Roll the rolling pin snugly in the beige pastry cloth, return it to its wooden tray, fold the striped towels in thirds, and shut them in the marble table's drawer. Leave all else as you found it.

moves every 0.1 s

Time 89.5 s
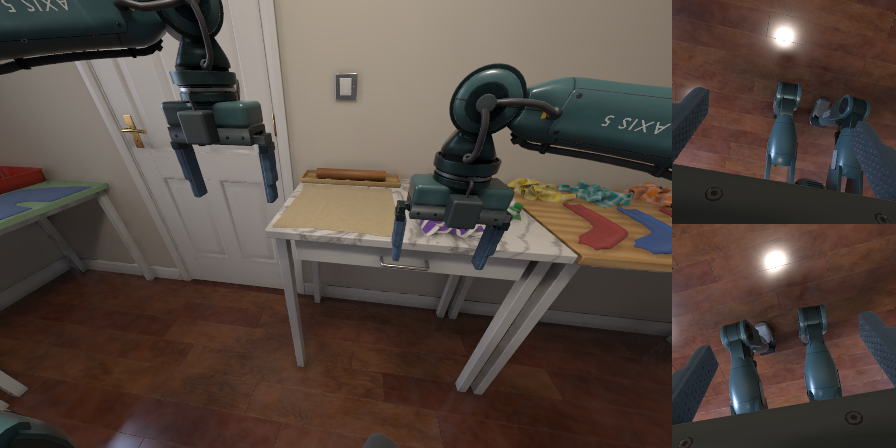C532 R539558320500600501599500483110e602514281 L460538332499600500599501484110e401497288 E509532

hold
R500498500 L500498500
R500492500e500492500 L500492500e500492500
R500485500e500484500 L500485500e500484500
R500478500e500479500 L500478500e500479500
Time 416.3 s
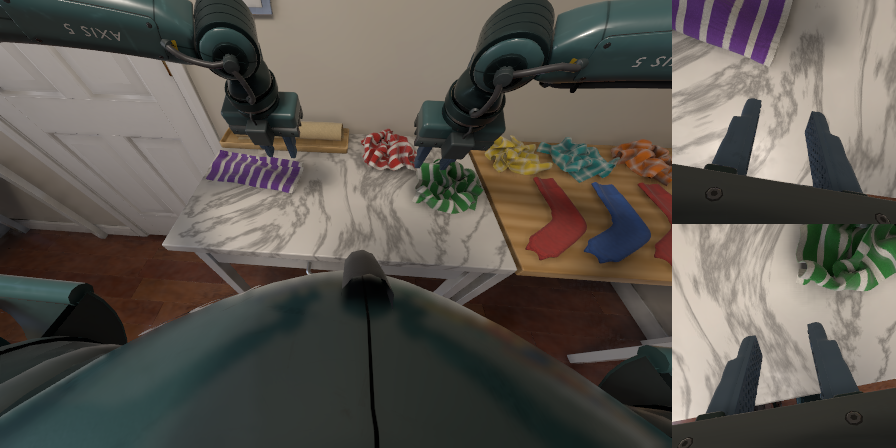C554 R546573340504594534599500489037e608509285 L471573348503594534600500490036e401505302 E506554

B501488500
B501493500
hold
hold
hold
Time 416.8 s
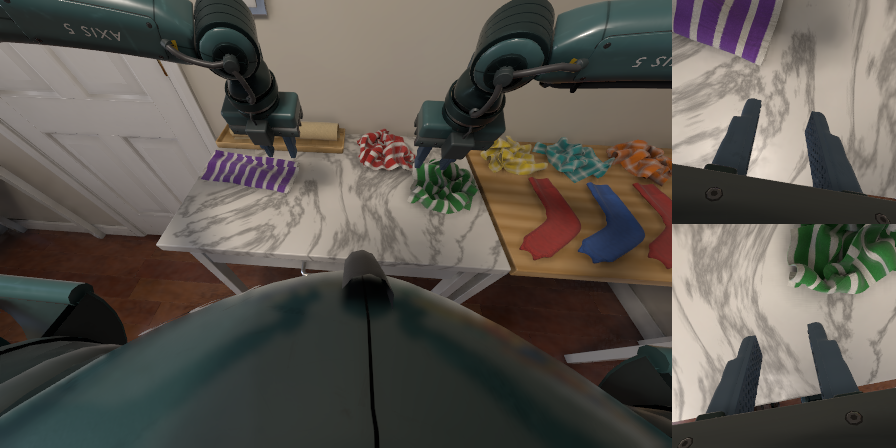C554 R546573340504594534599500489037e608509285 L471573348503594534600500490036e402505302 E506554

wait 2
E497499
E480493
E455485
E435478
E435478
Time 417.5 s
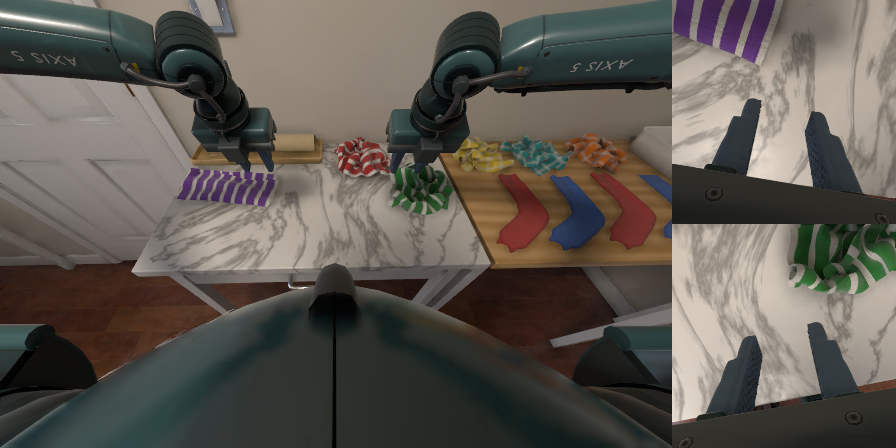C552 R531574345499594534600500504037e600510299 L456574342498594534600500504036e393506287 E498552

E455485
hold
hold
hold
hold
hold
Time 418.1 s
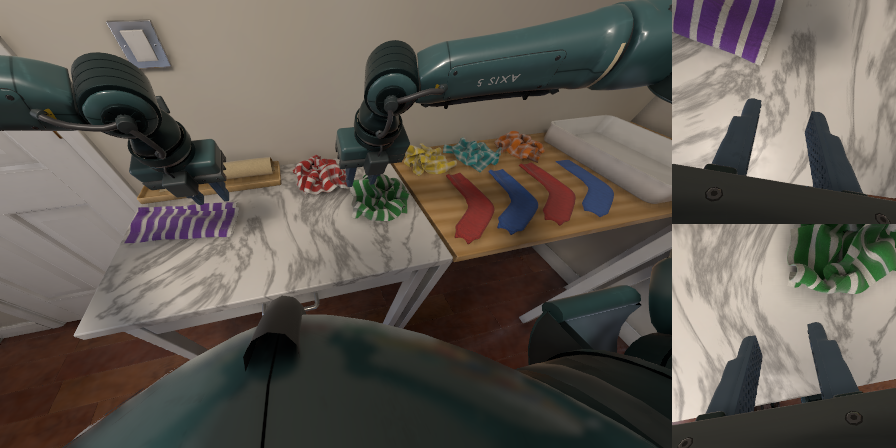C549 R513575348494594534598500519037e588511313 L439575333493594533598500520036e386507269 E489549

hold
R513502505498500503495 L510501503500494496500
R525504509497501505500 L521502506500488493500
R532505512496501506494 L527502508500485492500
R531505512496501506494 L526502507500485491503
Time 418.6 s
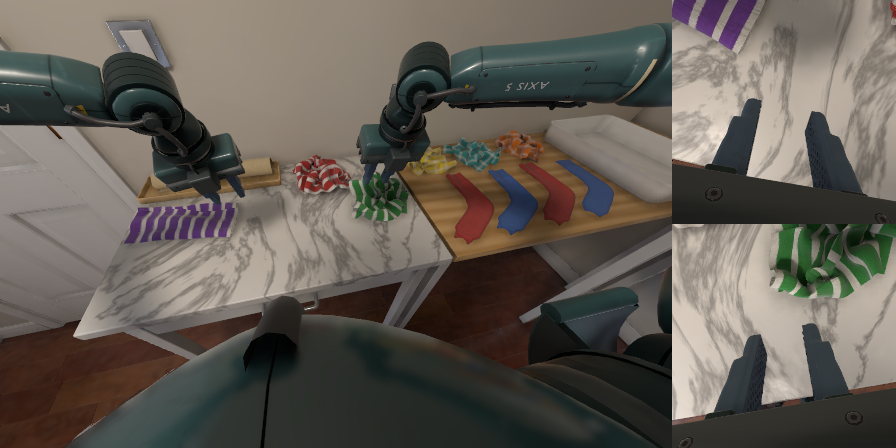C549 R521576351488595530598506518030e597515309 L446575336496594533594493533036e389507274 E489549

R530504512497501506494 L524502507500485491500
R531504512497501506494 L525502508500485491500
R531504512496501507496 L526502508500485491500
R530505512496501507495e520510483 L525502507500485491500e515499512
R528506511496501506500 L525502508500485491500e516498512
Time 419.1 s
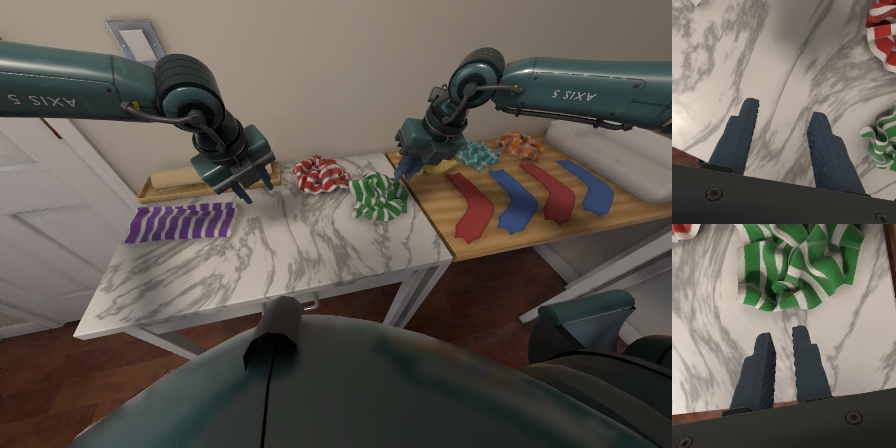C549 R539579358477594523597520515015e611523300 L460577340503594533577477560039e397507281 E489549

R526507511497501505500 L527504509500485491503
R521510510497502505500 L529506510499486491500
R517512509496502504495 L531508511498487490500
R513514507496501504500 L532508512497488490500
R510515507496501504500 L533509512497488490500
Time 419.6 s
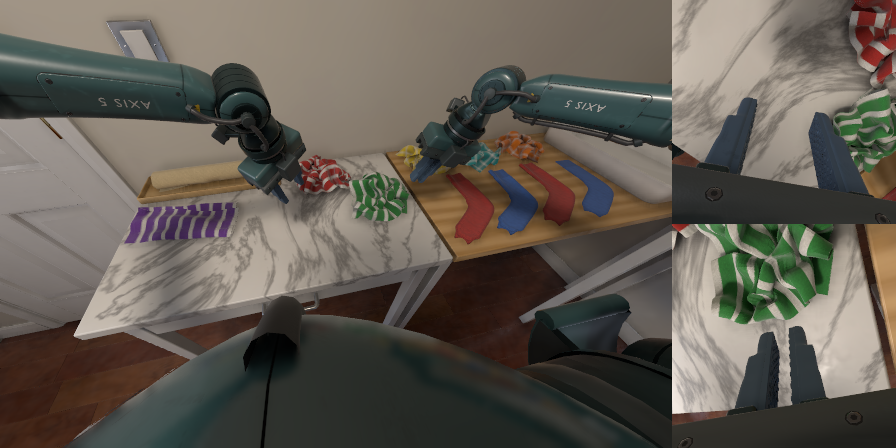C549 R549584362470594518595528512010e615528296 L475580345510594532557468576042e407510290 E489549

R509516507496501504500 L534510513497488490500
R509516507496501504500 L534510513497488490500
R509516507496501503500 L534510513497488490500
R510516507496501503497 L534509513497488490503e524510512
R509516507496501504500 L534509513497488490500
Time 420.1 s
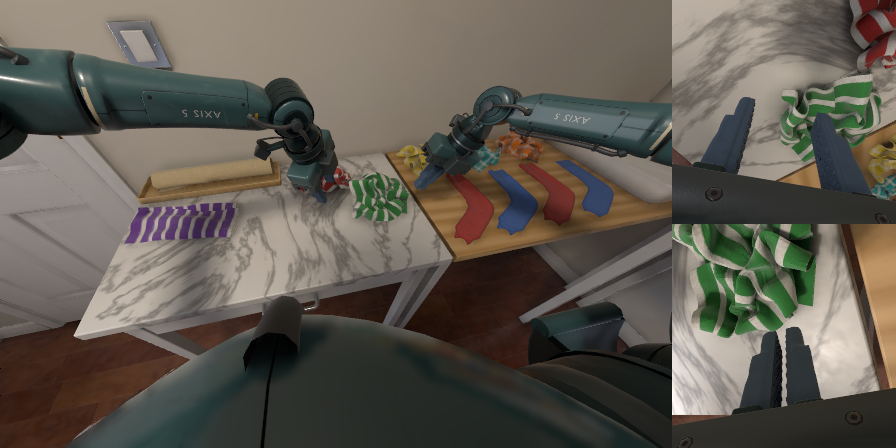C549 R554593365464593511593535508006e615531297 L493585352520593530532465588045e420517297 E489549

R510516507496501504497 L533509513497488490500
R510516507496501504500 L533510513497488490500
R509515506497501503500 L531509513498489490500
R505510504498501502500 L520505508499493494500
hold
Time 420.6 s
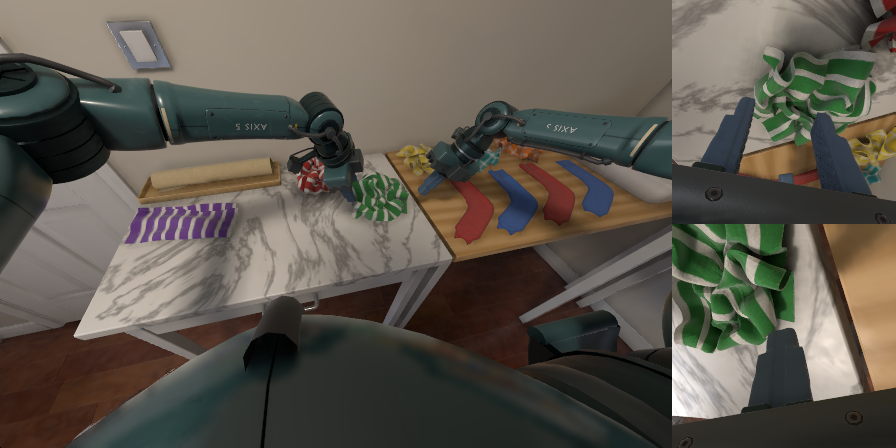C549 R558601368458591506591542504000e613535299 L509590358529591530508466594045e431523302 E489549

L500499500
hold
L500500500500500500500
hold
L499500500
hold
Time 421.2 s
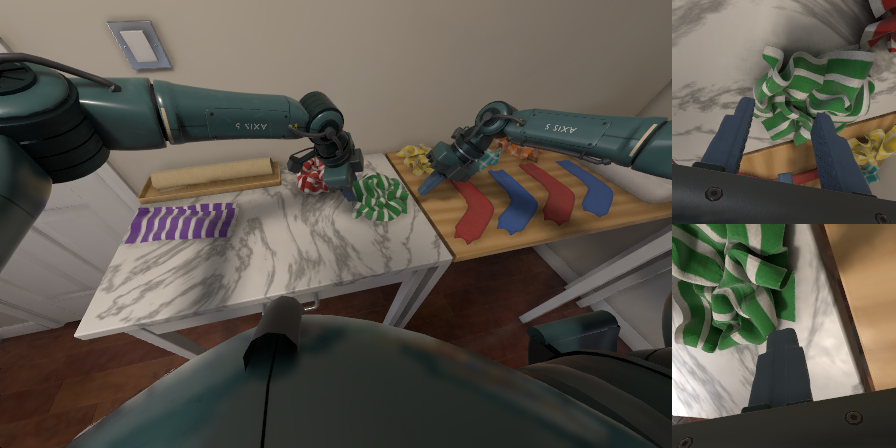C549 R558601368458591506591542504000e613535299 L508590358529591531508466594045e431523302 E489549

L499500500
hold
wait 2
R497506500499502500500 L505507502499499502500
R494511500497504500500 L509513503499499504500
R492514500496505501500 L512517502499500505500
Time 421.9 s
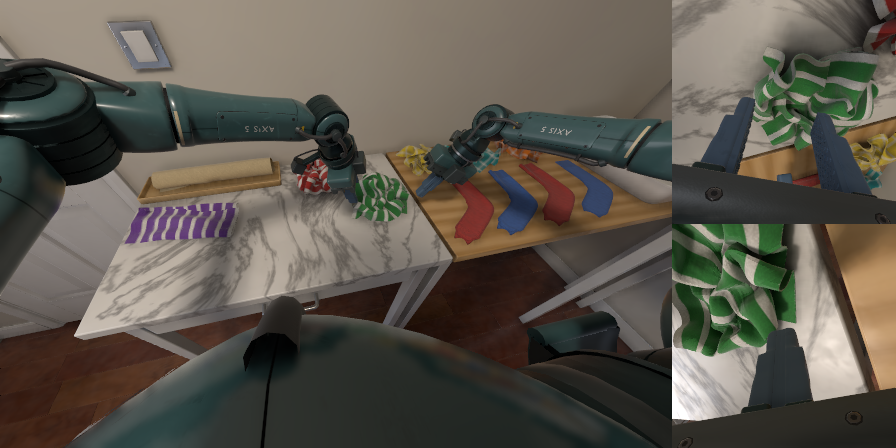C549 R557603368458591506591542500000e613536300 L510592359526592530509467594045e435525302 E489549

R492513500497506501500 L511517503499500504500
R492514499497506500500 L511517503499499504500
R492513499497505500500 L510516503499499505500
R494512500498503500500 L508515503
R495511500 L504514503
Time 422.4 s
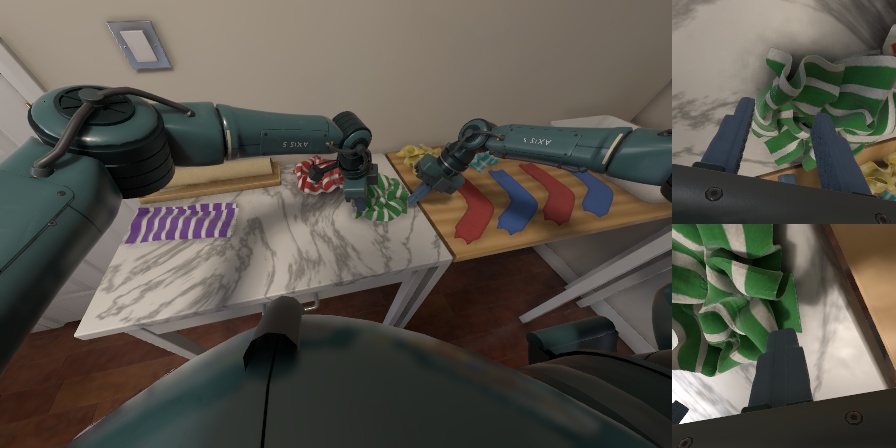C549 R553610368458591504590542490000e610538303 L515601361519594528510469595045e446530303 E489549

R495510501 L502513504
R495509501e496500505 L503513504
R496509500 L503513504
R496509500 L503513504
R497508500 L502510503
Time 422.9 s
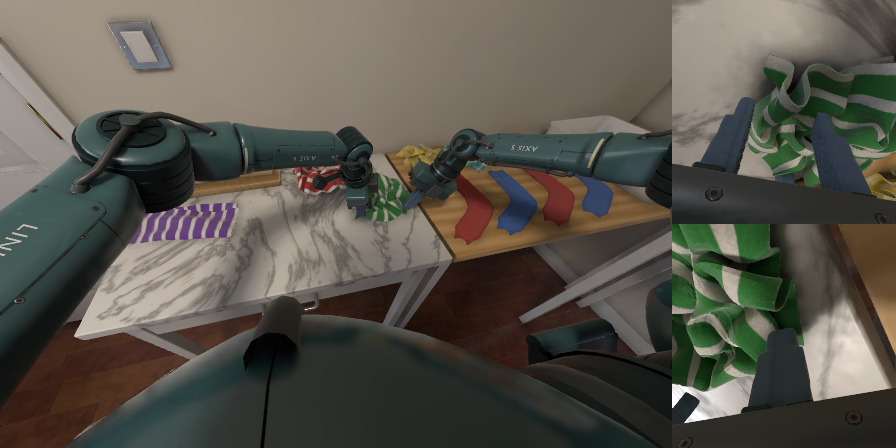C549 R551615368458591505590542490000e608539305 L517607362519594528510469595045e449535303 E489549

R498505501 L501507502
R498504501 L500505502
R498504500 L501505502
hold
hold
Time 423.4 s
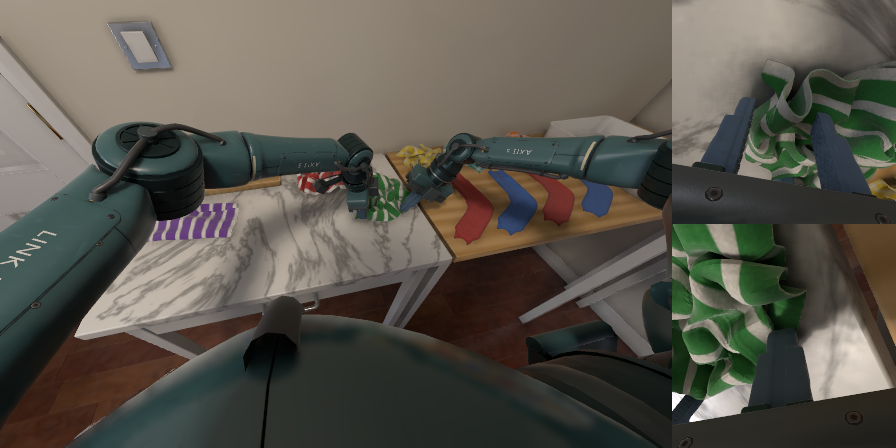C549 R550617369458591505590542490000e607540306 L517611364519594529510469595045e451538303 E489549

hold
R500500500 L500500500500500500494
R499498500
R497498500 L500500500500500500494
R495498500 L500500500500500500494
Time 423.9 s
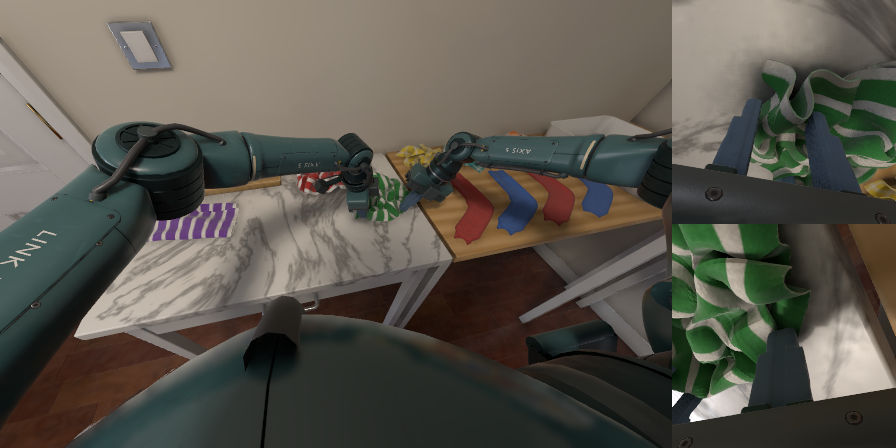C549 R549617369458591505590542490000e607539306 L517611363519594529510469595036e450538303 E489549

R495499501 L500500500500500500494
R495500502 L500500500500500500494
R497501501 L500500500500500500494
R499502500 L500500500500500500494
L500500500500500500494
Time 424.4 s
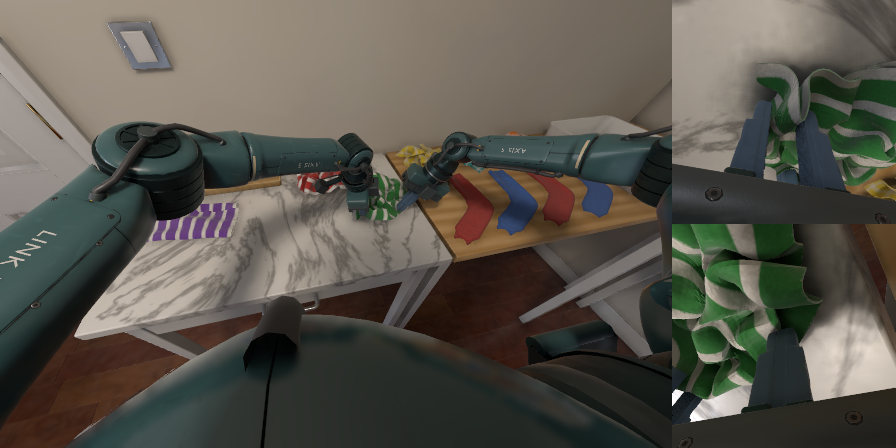C549 R547617369458591505590542490000e606540307 L517611364519594529510469595018e451538303 E489549

R500502500 L500500500500500500494
R500502500 L500500500500500500494
R500502500 L500500500500500500495
L500500500500500500496
hold
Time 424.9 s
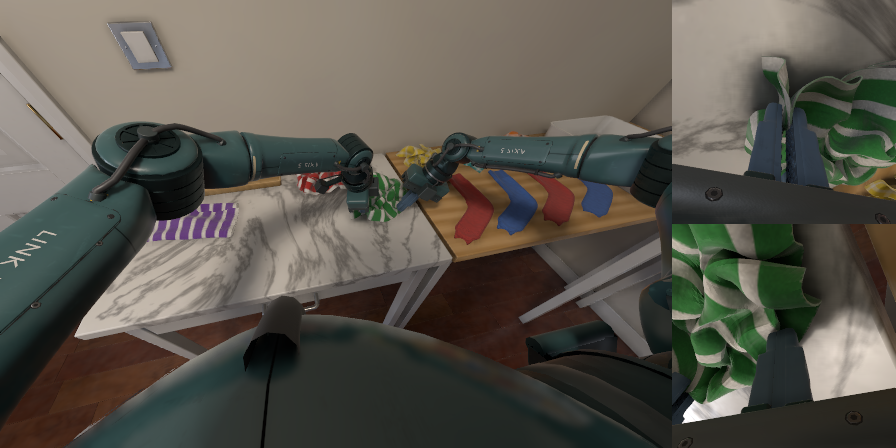C549 R547617369458591505590542490000e606540307 L517611364519594529510469595006e451538303 E489549

L500500500500500500497
hold
hold
L494496496499498501500
L487492491499497501500
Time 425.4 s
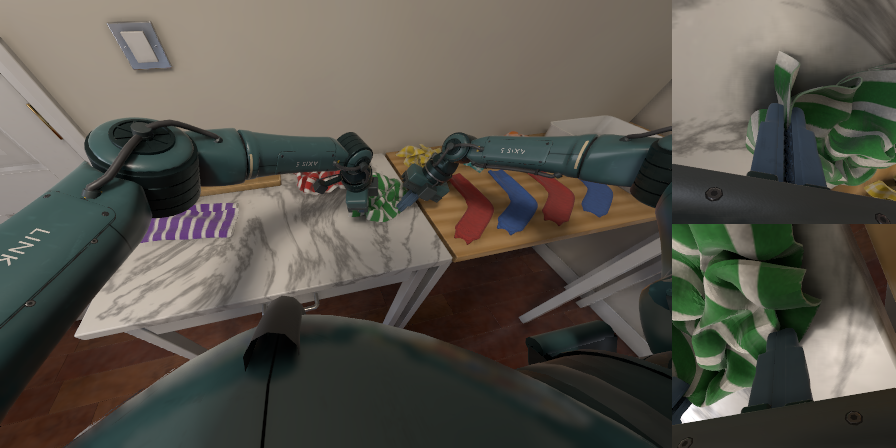C549 R547617369458591505590542490000e606540307 L517610363518594528510470595003e450537304 E489549

L483490490499496502504
L483490490499496502500
L485491490499496502500
L484492491499496502500
L484495492499496502500
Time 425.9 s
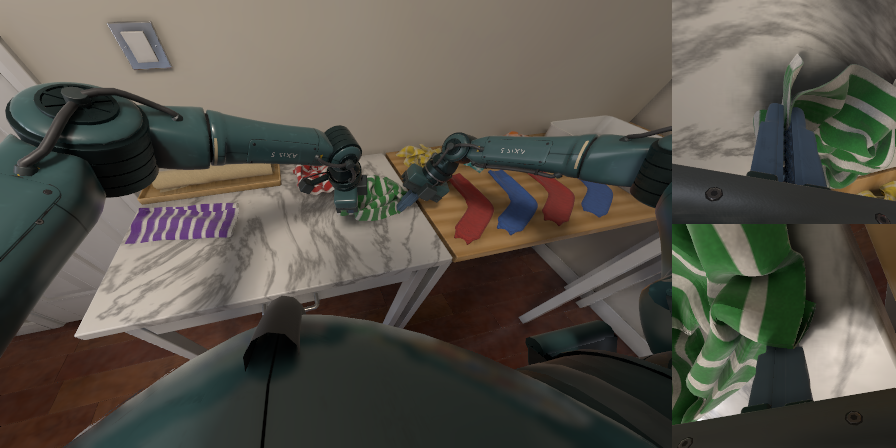C549 R547617369458591505590542490000e606540307 L507605357513595529503471596004e441529303 E489549

L484499494498496502500
L484502495498496502500
L485503495498496502500
L485503495499496502500e493493498
L485503496499496502500
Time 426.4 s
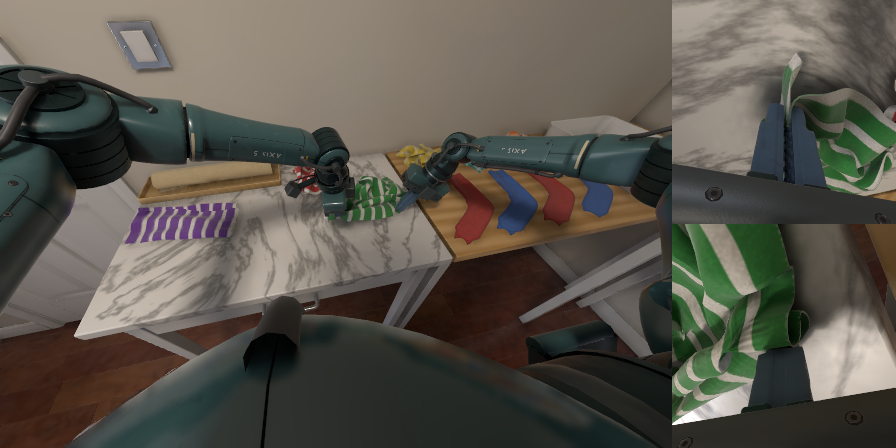C549 R547617369458591505590542490000e606540307 L499605354507596527497473596004e436525303 E489549

L484503496498496502500
L485503496498496502500
L491502497
hold
L499500500500500501500
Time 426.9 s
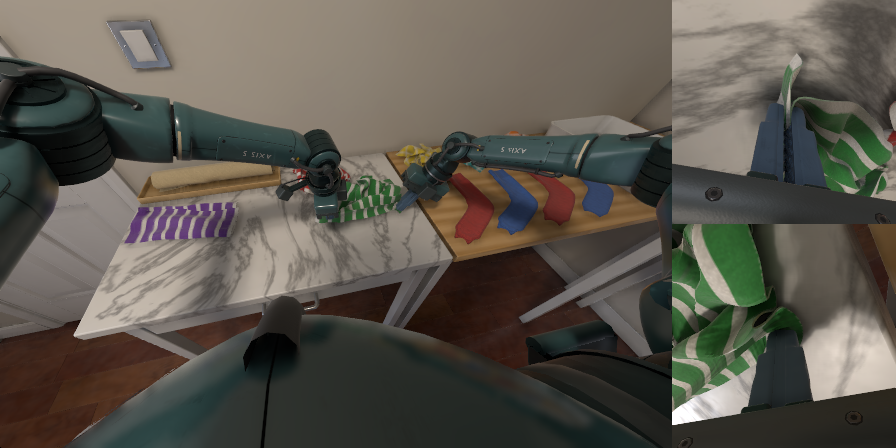C549 R547616369458591505590542490000e606540307 L494606353504597526494475597004e433524302 E489549

hold
hold
L500504500497499501500
L500509499493497502500
L500511498492496502500
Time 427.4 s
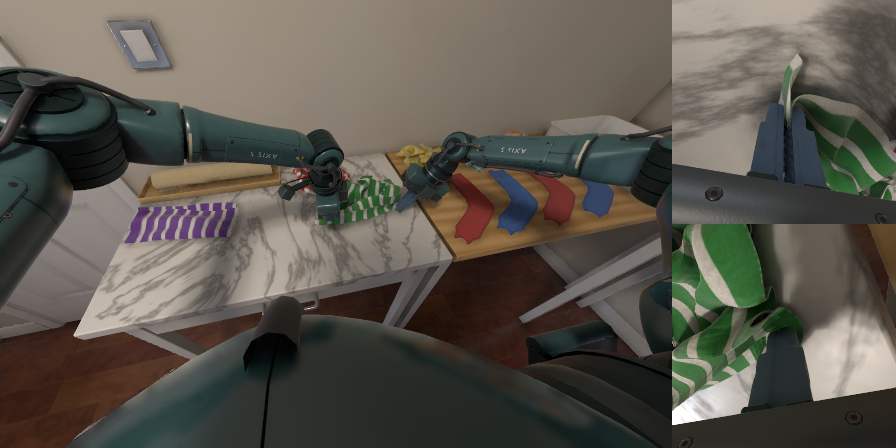C549 R547617369458591505590542490000e606540307 L494609352501598520492481598004e435526303 E489549

L500511498492497502500
L500511498492497502500
L501511498492497502500
L500509500495498501500
L498509503
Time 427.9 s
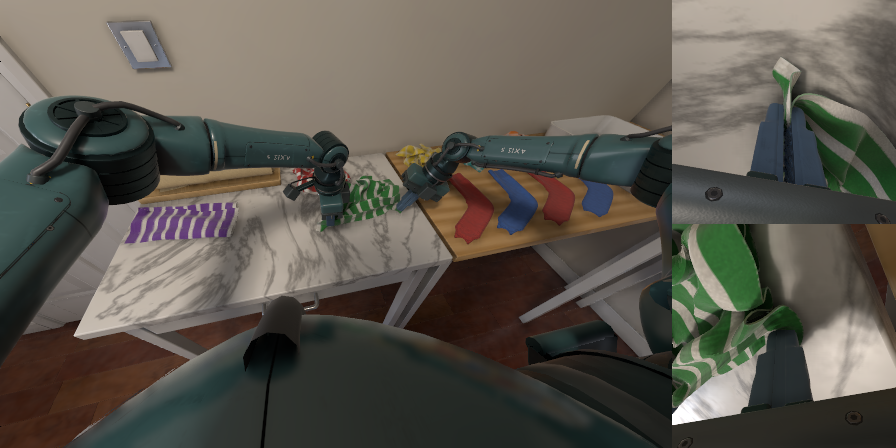C549 R547617369458591505590542490000e606540307 L494613352498600508487491599004e440532304 E489549

L497508505
L498505505
L498506505
L498507505
L498508505
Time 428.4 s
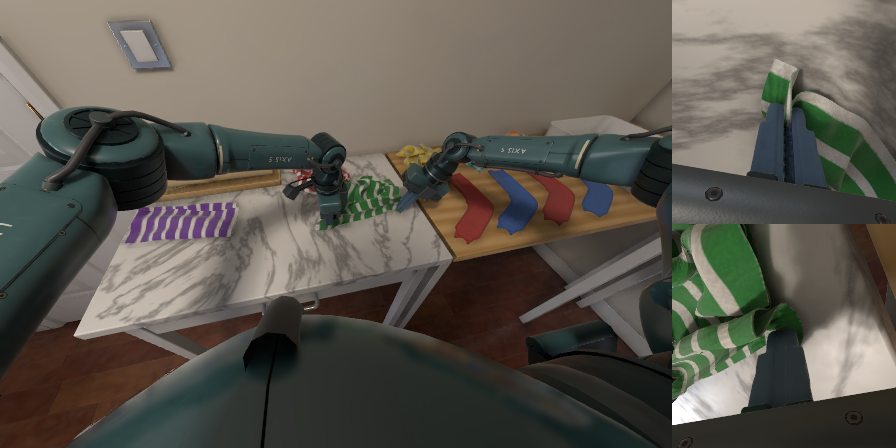C549 R547617369458591505590542490000e606540307 L493615355498600508487492599004e441534304 E489549

R501502500500500500506 L498508505500500500510
R500502500500499500500 L498508504500500500506
R499501500500497500507 L499506502500500500509
R499502500500496500500
R500502500500495500505 L500499500501500500509
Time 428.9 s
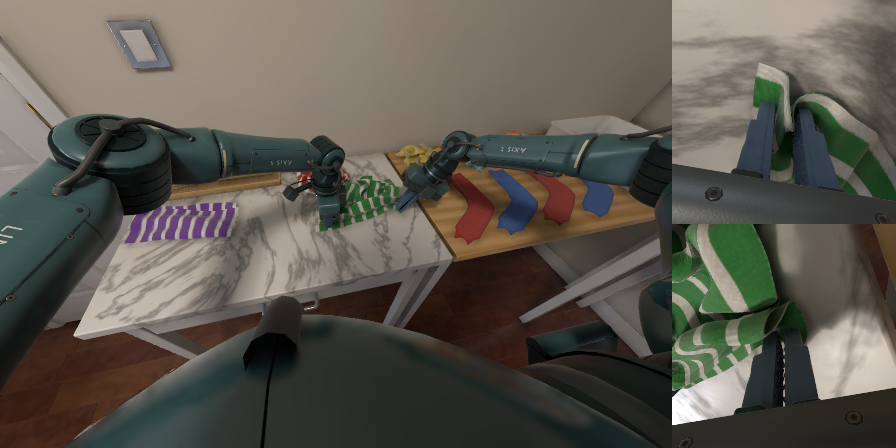C549 R547616369457590504590543494007e606540307 L493617355498600508487492599020e441536304 E489549

R499502499500495500500
R499502499500495499503 L500500501500500500508
R499502500500495499500
R499502500500495500500 L501500500500500500508
R499502500500495500500
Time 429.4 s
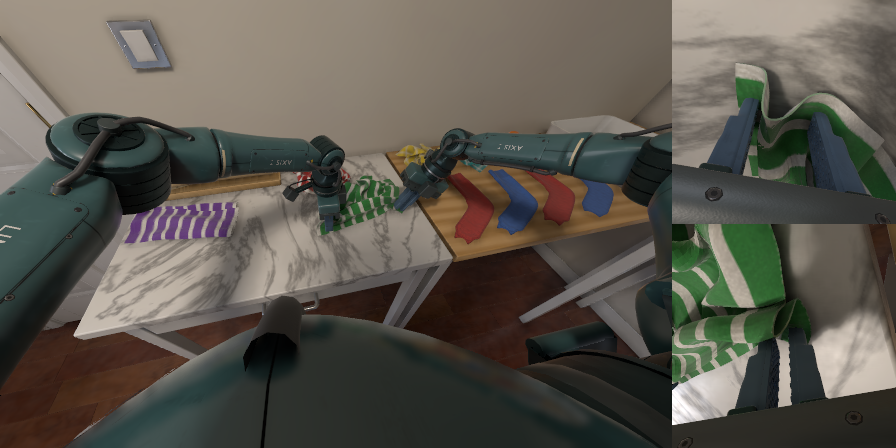C549 R546616369457591500590542502010e605540308 L493616355498600509487491599040e441536304 E489549

R498502499501495500510 L500499500
R497501499503495499500 L499494499
R498503499504495497509e499495501 L499488497
R497502498505495497500 L499484495
R497503498505495497507 L498484495
